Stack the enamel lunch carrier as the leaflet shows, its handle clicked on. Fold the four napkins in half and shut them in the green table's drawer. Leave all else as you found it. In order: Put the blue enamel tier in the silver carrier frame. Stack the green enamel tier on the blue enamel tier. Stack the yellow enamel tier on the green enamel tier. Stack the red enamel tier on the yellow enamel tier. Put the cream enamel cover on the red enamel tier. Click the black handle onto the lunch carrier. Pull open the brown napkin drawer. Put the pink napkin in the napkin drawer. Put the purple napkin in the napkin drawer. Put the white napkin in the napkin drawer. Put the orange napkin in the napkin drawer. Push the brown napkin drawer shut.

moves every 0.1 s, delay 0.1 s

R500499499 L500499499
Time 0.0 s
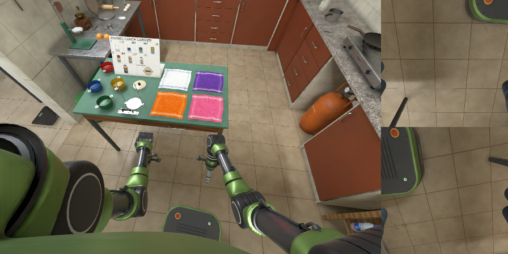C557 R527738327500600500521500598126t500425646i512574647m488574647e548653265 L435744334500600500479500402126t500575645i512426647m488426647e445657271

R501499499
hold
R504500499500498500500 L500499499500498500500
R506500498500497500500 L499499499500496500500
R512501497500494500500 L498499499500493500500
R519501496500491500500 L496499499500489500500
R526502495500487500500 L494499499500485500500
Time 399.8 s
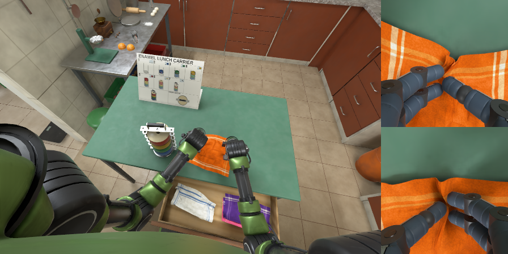C558 R549709332500600500478500403000t500494647i512511647m488511647e554658229 L509704341500600500523500597000t500505641i512492647m488493647e449657259

Rt500528480i500476488m500475487 Lt500469478i500527483m500527483
Rt500535472i500469483m500468482 Lt500478485i500520488m500520488
Rt500533474i500471484 Lt500516507i500493504m500493504
Lt500515508i500494505m500493505
Li500494505
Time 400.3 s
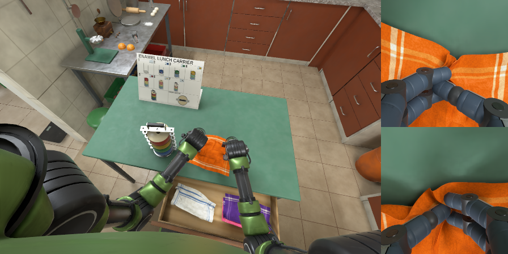C558 R549709332500600500478500403000t500498644i512507645m488508646e554658229 L509704341500600500523500597000t500499639i512497645m488498645e449657259

Lt500511505m500495503
hold
Lt500503501i500501500
L500499500t500509501i500490500m500490500
L501498501t500516501i500482499m500482499
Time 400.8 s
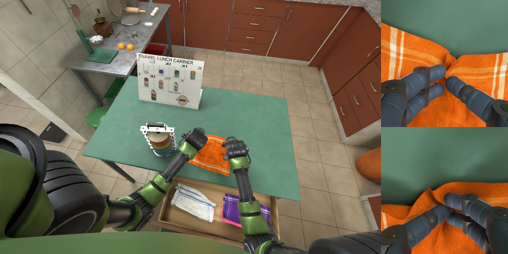C558 R549709332500600500478500403000t500498644i512507645m488508646e554658229 L509704341500600500523500597002t500511644i512492648m488492648e449657259

L502498502t500516501i500482499m500482499
L502497501
L501497500
L500497499m500498500
hold
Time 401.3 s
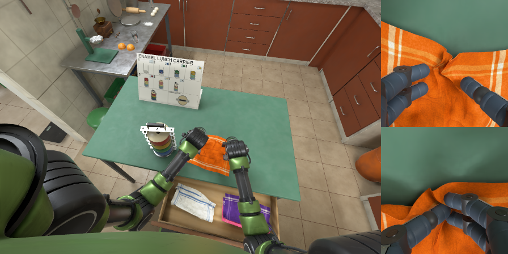C558 R549709332500600500478500403000t500498644i512507645m488508646e554658229 L509703342500600500523500597035t500527645i512475647m488474647e450657259

Lt500499501i500501500m500501500
Li500501500
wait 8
Lt500499500i500501500m500501500
L499501500
L499503501
L499505502t500494498i500504499m500504499
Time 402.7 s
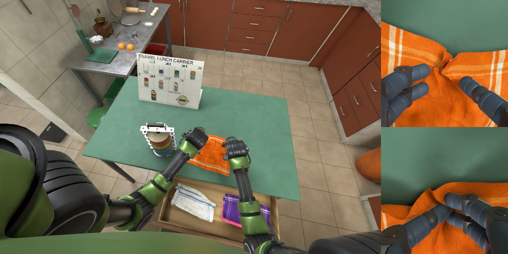C558 R549709332500600500478500403000t500498644i512507645m488508646e554658229 L509703342500600500523500597032t500525646i512476647m488476647e450657259

L499505502t500499500i500501500m500501500
L499506501t500494499i500504499m500505499
L500506500t500501500i500501500m500501500
L500507500t500501500i500501500
L500506500i500499500
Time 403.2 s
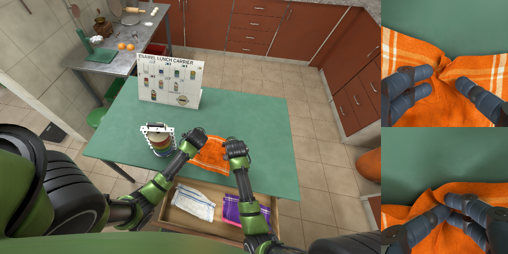C558 R549709332500600500478500403000t500498644i512507645m488508646e554658229 L509706343500600500523500597026t500522645i512479646m488479646e450657259

L500506500m500499500
L500505499
L500505499
L499505499
L499505499
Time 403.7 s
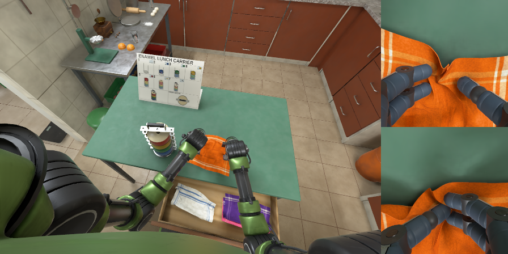C558 R549709332500600500478500403000t500498644i512507645m488508646e554658229 L509708343500600500523500597028t500523645i512477646m488478646e450657259

L500505499
L500503499
hold
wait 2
Lt500496500i500504500m500504500
hold
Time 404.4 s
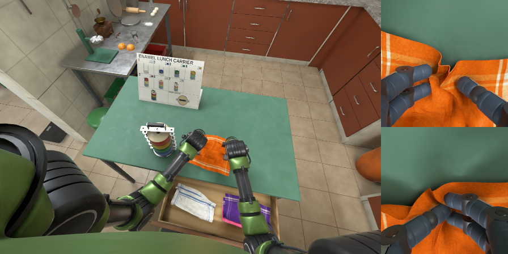C558 R549710332500600500478500403000t500498644i512507645m488508646e554658229 L509710343500600500523500597027t500522645i512478646m488478646e450657259

Lt500496500
Lt500496500i500505500m500505500
Lt500496500
Lt500496500i500500501m500504500
Lt500496500i500500499m500505500
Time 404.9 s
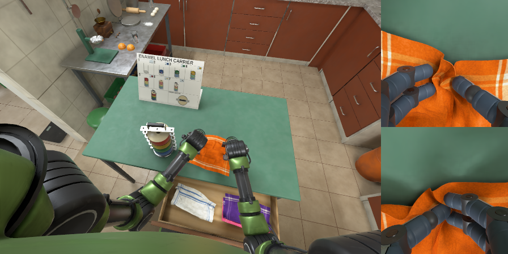C558 R549710332500600500478500403000t500498644i512507645m488508646e554658229 L509709343500600500523500597018t500516645i512479647m488484646e450657260

Lt500496500
Lt500496500m500505500
Lt500496500i500499500m500501500
Lt500496500
Lt500495500
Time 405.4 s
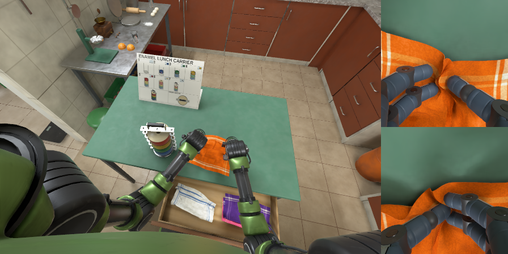C558 R549710332500600500478500403000t500498644i512507645m488508646e554658229 L509709343500600500523500597011t500511645i512478646m488486647e450657260

Lt500495500
Lt500495500
Lt500495500
Lt500495500m500501500
Lt500493497i500505499m500506498
Lt500480488i500517495m500518493
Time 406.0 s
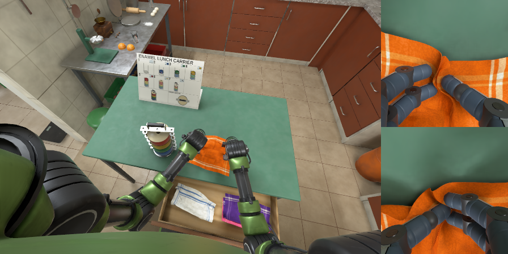C558 R549710332500600500477500403000t500498644i512507645m488508646e554658229 L509709343500600500523500597005t500504646i512478646m488485647e450657259

Lt500470477i500527489m500528486
Lt500469474i500528487m500530484
Lt500469475i500527488
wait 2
R500500499
L500499500
R500498499 L500498500
R500496499 L500496500
R500494499 L500494499
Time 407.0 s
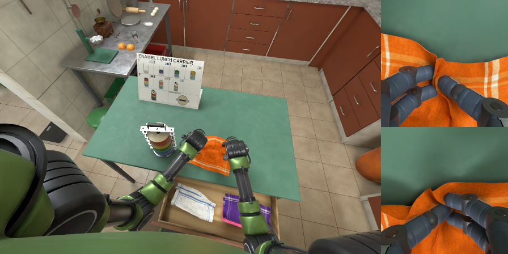C558 R549709332500600500477500403000t500498644i512507645m488508646e554658229 L509709343500600500523500597000t500501644i512482645m488487646e450657259

R500492499 L500491499
R500489499 L500489499
R500487499 L499488499
R500486499 L500486499
R499486499 L500486499
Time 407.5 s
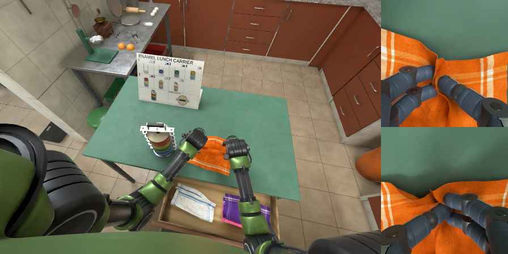C558 R549706331500600500477500403000t500498644i512507645m488508646e554658229 L509706343500600500523500597000t500501644i512482645m488487646e450657259

R499486499 L500486499
R499487499 L500487499
R500490500 L499490499
R500493500 L499493499
hold
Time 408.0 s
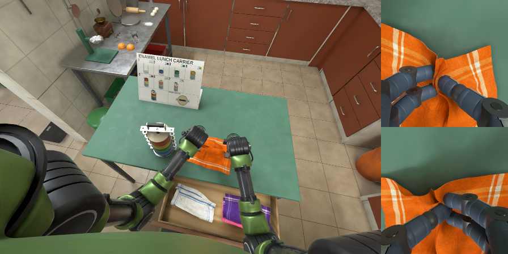C558 R549701331500600500478500403000t500498644i512507645m488508646e554658229 L509701343500600500523500597000t500501644i512482645m488487646e450657260

hold
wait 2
L500499499
R500498499 L500498499
R500497499 L500496499
R500494499 L500494499
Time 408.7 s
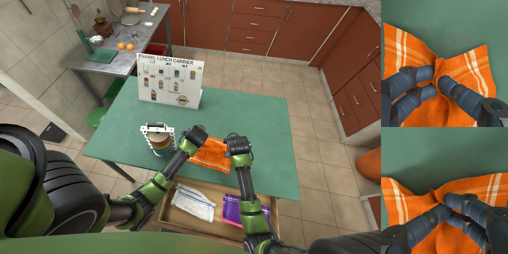C558 R549700331500600500478500403000t500498644i512507645m488508646e554658229 L509700343500600500523500597000t500501644i512482645m488487646e450657260

R500491498 L500491499
R499487498 L499487499
R499483498 L499483499
R500481498 L499480498
R500479498 L499479498
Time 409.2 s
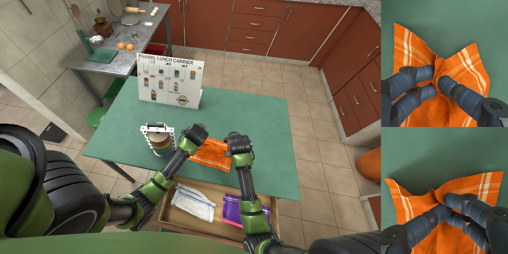C558 R549695331500600500477500403000t500498644i512507645m488508646e554658230 L509695343500600500523500597000t500501644i512482645m488487646e451657260

R500478498 L499478497
R499477497 L499478496
R499477496 L499478494
R499478494 L498478492
R499478492 L497478490
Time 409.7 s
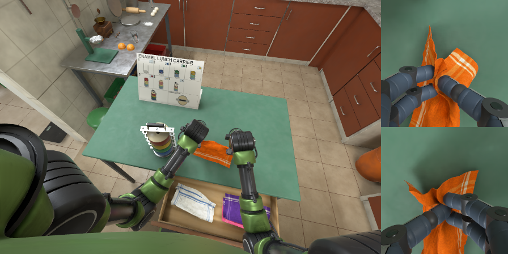C558 R549686330500600500478500403000t500498644i512507645m488508646e553658231 L508686341500600500523500597000t500501644i512482645m488487646e451657261

R498480489 L497480487
R497482486 L496483484
R495486481 L496486479
R494489475 L494489475
R493493470 L494492470
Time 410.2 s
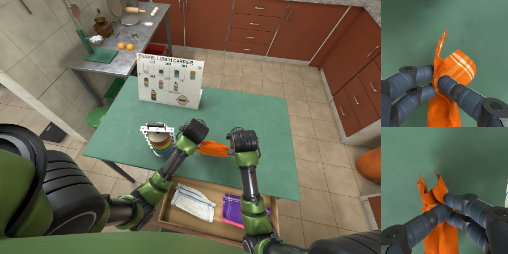C558 R548679325500600500478500403000t500498644i512507645m488508646e554658228 L507679335500600500523500597000t500501644i512482645m488487646e449657258

R493495466 L492495466
R492498464 L492498463
R492499463 L491499463
R491500464 L491500463
R490501465 L490500464
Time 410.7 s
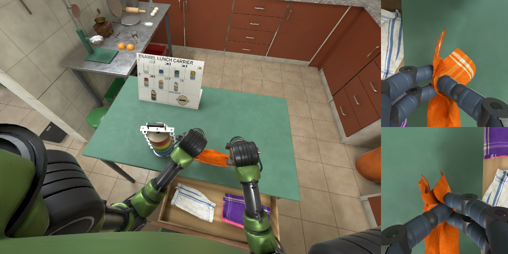C558 R545678311500600500478500403000t500498644i512507645m488508646e557656215 L504677322500600500523499597000t500501644i512482645m488487646e441657250

R488502467 L488501466
R486502468 L486502468
R485502470 L484503469
R484503471 L483504471
R483504473 L483504473
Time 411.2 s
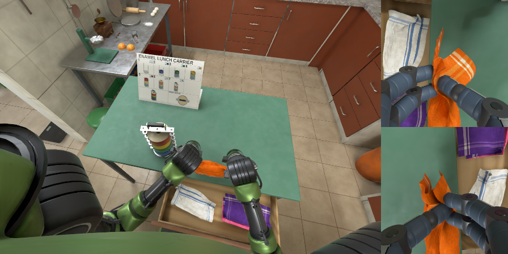C558 R539678299500600500478500403000t500498644i512507645m488508646e563654205 L498678308500600500523500597000t500501644i512482645m488487646e429655242

R482504475 L482504475
R482504477 L482504476
R483504479 L482504478
R484506479 L483506479
R485507481 L484507481
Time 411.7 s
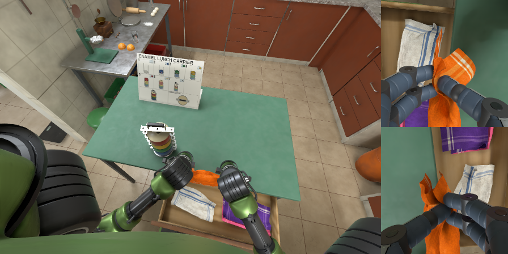C558 R532680289500600500477500403000t500498644i512507645m488508646e572651202 L491680299500600500523500597000t500501644i512482645m488487646e417651236

R486509483 L486509483
R489512486 L488512486
R492516490 L491516490
R495520493 L494519492
R497523496 L496522495
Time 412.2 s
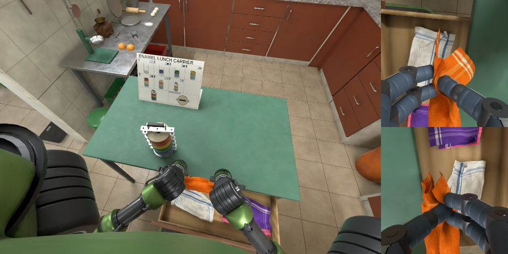C558 R527685283500600500477500403000t500498644i512507645m488508646e578650203 L485685293500600500523500597000t500501644i512482645m488487646e408647233

R498524498 L499524497
R499525498 L499526498
R500524499 L500525499
R500523499 L500523499
R500520499 L500520500
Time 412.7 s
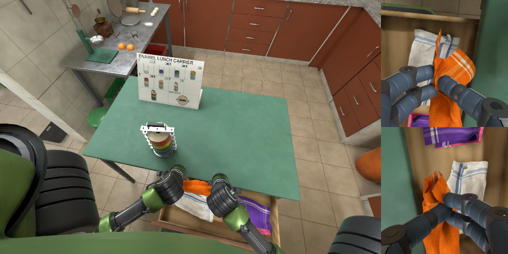C558 R526695282500600500477500403000t500498644i512507645m488508646e580649202 L485695292500600500523500597000t500501644i512482645m488487646e406646233

R500516499 L500516499
R500511499 L500511500
R500507499 L500507499
hold
R500501500
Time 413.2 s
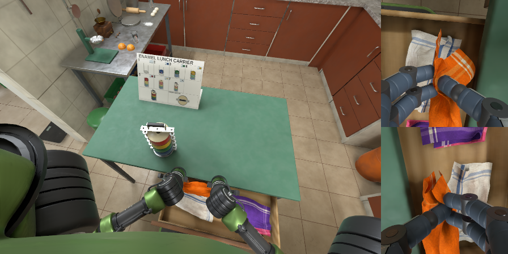C558 R526701282500600500478500403000t500498644i512507645m488508646e581649201 L485701291500600500523500597000t500501644i512482645m488487646e405645232

L500500500
hold
R500500500
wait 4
R500500500 L500500500
hold
hold
L501500500
R501501500
R501502500 L501502500
R502503500 L501503501
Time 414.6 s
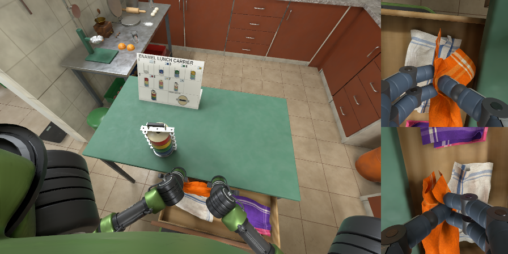C558 R527701282500600500478500403000t500498644i512507645m488508646e580649201 L485701292500600500523500597000t500501644i512482645m488487646e406646233

R503506500 L502507501
R504509501 L502509501
R505512501 L503512501
R505513502 L503514502
R505514503 L503514503
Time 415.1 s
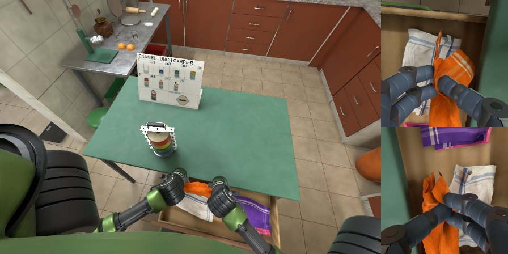C558 R528705282500600500478500403000t500498644i512507645m488508646e580649200 L486705292500600500523500597000t500501644i512482645m488487646e407646233

R505513503 L503514504
R503512504 L502512505
R502511505 L502511505
R501510505 L501510505
R501510504 L501509503
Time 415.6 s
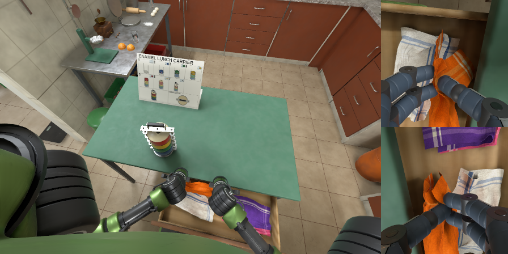C558 R529710284500600500477500403000t500498644i512507645m488508646e578649199 L487710294500600500522500597000t500501644i512482645m488487646e409647233

R501510500 L500509500
R500510497 L499509497
R499509493 L498510493
R498509491 L498510491
R498509490 L498510490
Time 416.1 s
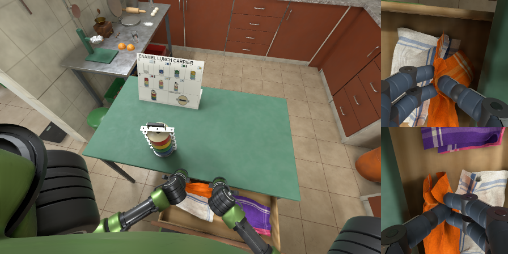C558 R529714283500600500478500403000t500498644i512507645m488508646e579649199 L487714293500600500523500597000t500501644i512482645m488487646e408647234

R498510490 L498510489
R498510489501500500500 L498510489501500500500
R498511488 L497510488
R497511487502500500500 L497511488502500500500
R497511487 L497511487
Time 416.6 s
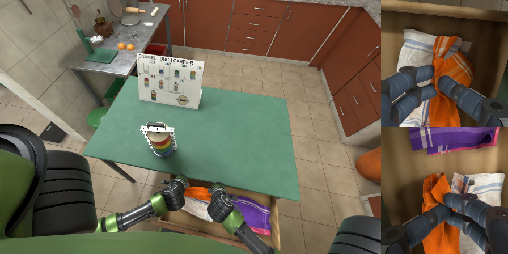C558 R528719279500600501478501403000t500498644i512507645m488508646e583648200 L486719288500600501522499597000t500501644i512482645m488487646e404646237

R497512487502500499500 L498511487502500499500
R498512487502500499500 L498511486502500499500
R497512487 L497512486502500499500
R497511486502500500500 L497512486502500500500
R497511486502500500500 L497512487502500500500
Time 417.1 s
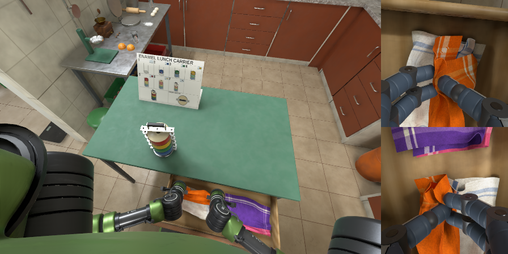C558 R527724273501600504478504403000t500499644i512507645m488508646e589647204 L484724283501600504522496597000t500501644i512482645m488487646e400645244

R497511486503500500500 L497511487502500500500
R498512487 L497511487502500499500
R498512487502500499500 L497511487502500499500
R498511487502500499500 L497512487502500499500
R497511487502500499500 L497511487502500499500
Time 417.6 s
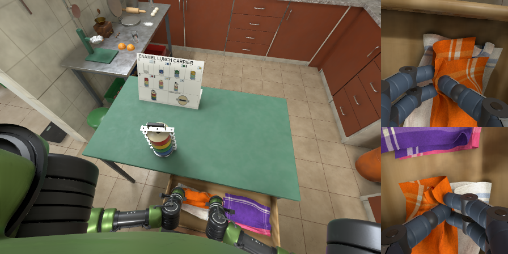C558 R526729268502600507478508403000t500499644i512507645m488508646e594646211 L483728278502600508522492597000t500501644i512482645m488487646e398644253

R497510488502500500500 L497511487502500500500
R498510488502500500500 L498509488502500500500
R498509489 L498508489
R498508490 L498507491
R498506492 L498506492
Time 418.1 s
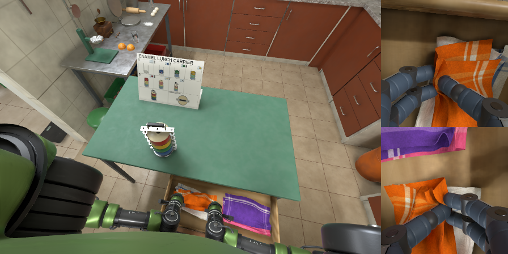C558 R525733263502599510478510403000t500499644i512507645m488508646e596647218 L482732273502599510522490597000t500501644i512482645m488487646e399645262

R498504493 L498505493
R499503494 L499504494
R499502496
L500501497
R500501498
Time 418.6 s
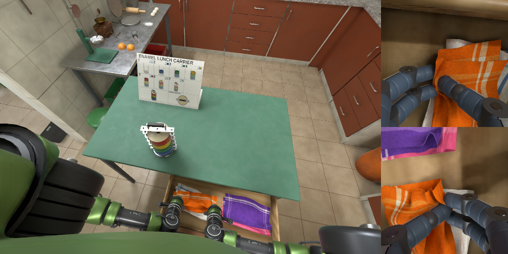C558 R524734261502599510478510403000t500499644i512507645m488508646e596647221 L482734271502599510522490597000t500501644i512482645m488487646e400645265

R500500499
R500500499
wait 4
Rt500528479i500476486m500475486 Lt500473479i500523490m500527487
Rt500509492i500491495m500490495 Lt500492492i500512496m500513494
Rt500485500i500510500m500509500 Lt500515500i500499500m500496499
Rt500477502i500517501m500516501 Lt500523502i500493502m500489501
Rt500475503i500519502m500519502 Lt500524503i500490503m500485502
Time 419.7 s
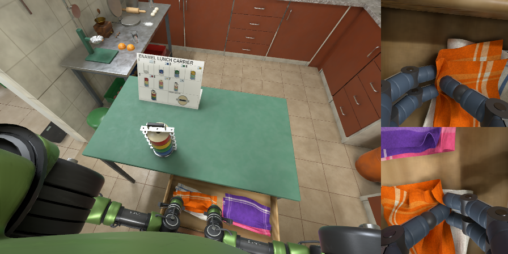C558 R524734261502600510478510403000t500493643i512510645m488509645e596647221 L482734271502599510522490597004t500507643i512484644m488488644e400645265

Rt500485502i500512501m500512501 Lt500515502i500493502m500490502
Rt500495500i500504500m500505500 Lt500505501
hold
Rt500501500 Lt500499500
hold
Rm500499500
hold
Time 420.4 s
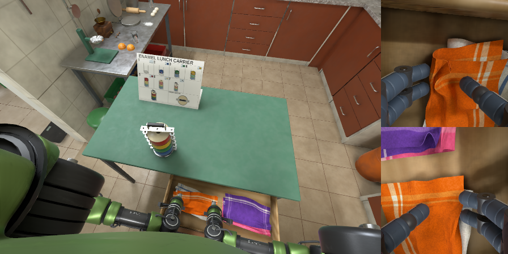C558 R524734261502600510478510403032t500475645i512524646m488524646e596647221 L482734271502599510522490597032t500525645i512476647m488476647e400645265

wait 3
R500499500 L500499500
R500498500 L500498500
R500497500 L500497500
R500496499 L500496500
R500494499499500500500 L500494499499500500500
R500491499497500500500 L500491499497500500500
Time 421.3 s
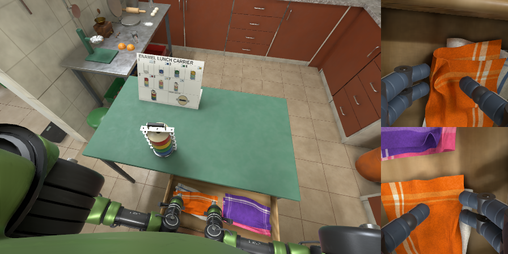C558 R524733261502600510478510403032t500475645i512524646m488524646e597647221 L482733271502600510522490597032t500525645i512476647m488476647e399645265

R500489500496500501500 L500489499496500501500
R500487500495500501500 L500487500495500501500
R500487500495500501500 L500486500495500501500
R500486500495500501500 L500486501495500501500
R500487502496500501500 L500487502496500501500
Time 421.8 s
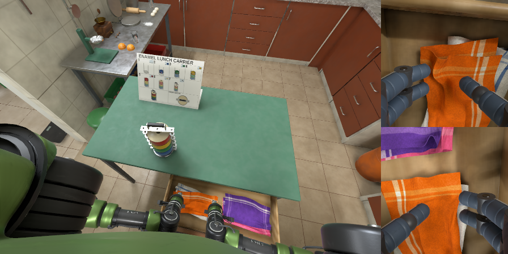C558 R524728261501600503477503403032t500475645i512524646m488524646e597646216 L482728271501600503522497597032t500525645i512476647m488476647e397644260

R501487505497500501500 L501487505497500501500
R502487508 L501488507
R502488509 L502488509
R502489509 L502489509
R502490509 L502490509
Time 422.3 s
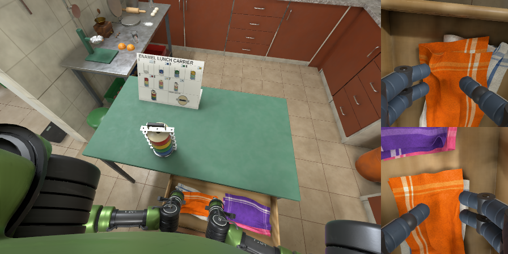C558 R525723264500600500477500403032t500475645i512524646m488524646e596645210 L482723273500600500522500597032t500525645i512476647m488476647e396643253

R502492507 L501492507
R501495504 L501495505
hold
R500499501
hold
